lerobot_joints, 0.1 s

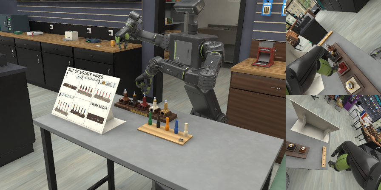R joints 110 73 -70 128 -92 96 -126, 382 -278 352, 0 0 -100, 100 0 0, 6, tips 15 32 124, 15 62 125, 7 44 74, -10 40 66, -21 39 59. L joints 71 37 -75 112 83 -62 -10, 401 15 131, 0 -1 -100, -15 99 -1, 7, tips 16 -32 124, 16 -64 125, 6 -45 64, -10 -42 58, -22 -41 52. Torso joints 471. Base. Camera 1250 1250 642, -53 -78 -34, -83 56 1
{"right_j1.pos": 109.7, "right_j2.pos": 72.5, "right_j3.pos": -70.0, "right_j4.pos": 127.9, "right_j5.pos": -92.0, "right_j6.pos": 96.0, "right_j7.pos": -125.7, "right_grip.pos": 6, "right_thumb_x.pos": 15.4, "right_thumb_y.pos": 32.0, "right_thumb_z.pos": 124.1, "right_index_x.pos": 15.3, "right_index_y.pos": 62.3, "right_index_z.pos": 125.3, "right_middle_x.pos": 6.6, "right_middle_y.pos": 43.7, "right_middle_z.pos": 74.2, "right_ring_x.pos": -9.6, "right_ring_y.pos": 39.8, "right_ring_z.pos": 66.1, "right_little_x.pos": -21.2, "right_little_y.pos": 39.2, "right_little_z.pos": 59.3, "left_j1.pos": 70.7, "left_j2.pos": 36.9, "left_j3.pos": -74.9, "left_j4.pos": 112.3, "left_j5.pos": 83.2, "left_j6.pos": -61.8, "left_j7.pos": -10.1, "left_grip.pos": 7, "left_thumb_x.pos": 16.5, "left_thumb_y.pos": -32.3, "left_thumb_z.pos": 124.1, "left_index_x.pos": 15.6, "left_index_y.pos": -63.8, "left_index_z.pos": 125.3, "left_middle_x.pos": 6.5, "left_middle_y.pos": -44.9, "left_middle_z.pos": 64.1, "left_ring_x.pos": -9.9, "left_ring_y.pos": -42.0, "left_ring_z.pos": 57.5, "left_little_x.pos": -21.6, "left_little_y.pos": -40.9, "left_little_z.pos": 52.2, "t1.pos": 471.2, "forward.pos": 0.0, "left.pos": 0.0, "turn_left.pos": 0.0}

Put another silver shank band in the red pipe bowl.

{"right_j1.pos": 109.7, "right_j2.pos": 72.5, "right_j3.pos": -70.0, "right_j4.pos": 127.9, "right_j5.pos": -92.0, "right_j6.pos": 96.0, "right_j7.pos": -125.7, "right_grip.pos": 6, "right_thumb_x.pos": 15.4, "right_thumb_y.pos": 31.5, "right_thumb_z.pos": 124.0, "right_index_x.pos": 15.3, "right_index_y.pos": 62.5, "right_index_z.pos": 125.5, "right_middle_x.pos": 6.5, "right_middle_y.pos": 43.8, "right_middle_z.pos": 74.4, "right_ring_x.pos": -9.7, "right_ring_y.pos": 39.7, "right_ring_z.pos": 66.0, "right_little_x.pos": -21.4, "right_little_y.pos": 39.7, "right_little_z.pos": 58.9, "left_j1.pos": 70.5, "left_j2.pos": 36.7, "left_j3.pos": -74.9, "left_j4.pos": 111.8, "left_j5.pos": 83.2, "left_j6.pos": -61.7, "left_j7.pos": -10.5, "left_grip.pos": 0, "left_thumb_x.pos": 17.3, "left_thumb_y.pos": -39.1, "left_thumb_z.pos": 122.2, "left_index_x.pos": 16.4, "left_index_y.pos": -56.9, "left_index_z.pos": 123.6, "left_middle_x.pos": 6.4, "left_middle_y.pos": -44.9, "left_middle_z.pos": 64.0, "left_ring_x.pos": -10.4, "left_ring_y.pos": -41.4, "left_ring_z.pos": 58.1, "left_little_x.pos": -21.1, "left_little_y.pos": -40.1, "left_little_z.pos": 52.7, "t1.pos": 471.2, "forward.pos": 0.0, "left.pos": -0.2, "turn_left.pos": 0.0}
